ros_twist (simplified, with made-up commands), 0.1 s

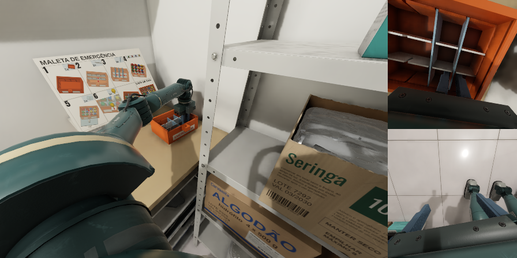R -104 -300 478, -1 0 -100, -31 95 0, 110. L 521 571 883, 0 0 -100, 100 0 0, 16. Base. Head 46 35. Camera 91 63 1313, 57 58 -58, 72 -70 0

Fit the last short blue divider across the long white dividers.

right_twist: {linear: {x: 0.000, y: 0.000, z: 0.000}, angular: {x: 0.00, y: 0.00, z: 0.00}}
right_gripper: {position: 0.110}
left_twist: {linear: {x: 0.000, y: 0.000, z: 0.000}, angular: {x: 0.00, y: 0.00, z: 0.00}}
left_gripper: {position: 0.031}
cmd_vel: {linear: {x: 0.000, y: 0.000}, angular: {z: 0.00}}
head: {pan: 0.00, tilt: 0.00}
